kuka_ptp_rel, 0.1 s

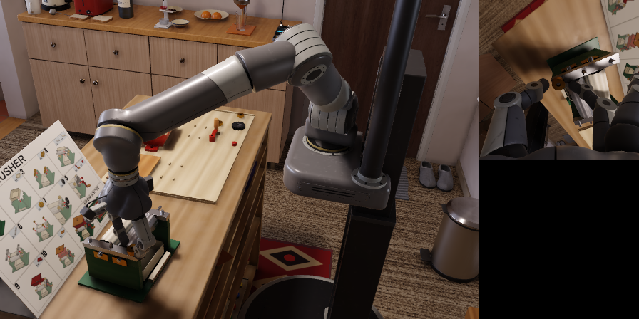R joints -81 46 -44 79 10 80 41, 440 514 149, 0 0 -100, 86 -51 0, 37, tips 0 -31 176, 30 125 157, 0 29 178, -30 125 157. Torso joints 798. Base. Camera 36 1229 877, 19 -82 -53, -97 -25 4

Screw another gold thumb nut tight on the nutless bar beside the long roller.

PTP_REL {A1 1.37, A2 -0.82, A3 2.47, A4 -0.05, A5 -1.78, A6 -0.66, A7 -9.99}
GRIP(37.0)
